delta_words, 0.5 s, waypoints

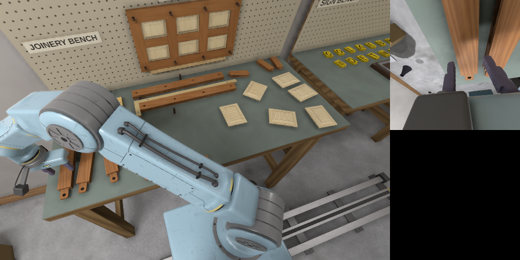R -473 588 263, 0 100 0, 96 0 28, 49. Base. Camera 634, 0 80 59, 100 0 0

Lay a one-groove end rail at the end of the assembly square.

R right 2 down 32 tipaway 0
